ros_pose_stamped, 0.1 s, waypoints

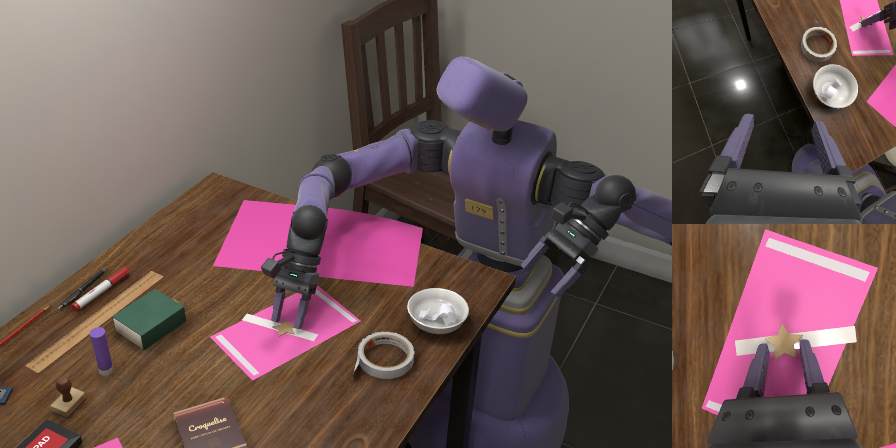R 604 -187 17, 54 7 -84, 13 -99 0, 35. L 416 208 148, 63 -36 -69, -50 -87 0, 68. Camera 1533 495 1044, -69 -43 -58, -52 85 -1
right_pose: {position: {x: 0.6041, y: -0.1871, z: 0.0168}, orientation: {x: -0.957, y: -0.061, z: -0.285, w: 0.016}}
right_gripper: {position: 0.0350}
left_pose: {position: {x: 0.4159, y: 0.2082, z: 0.1477}, orientation: {x: 0.887, y: -0.238, z: 0.381, w: 0.103}}
left_gripper: {position: 0.0677}

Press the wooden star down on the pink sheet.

right_pose: {position: {x: 0.6046, y: -0.1870, z: 0.0238}, orientation: {x: -0.956, y: -0.061, z: -0.285, w: 0.017}}
left_pose: {position: {x: 0.4161, y: 0.2086, z: 0.1475}, orientation: {x: 0.887, y: -0.238, z: 0.381, w: 0.103}}
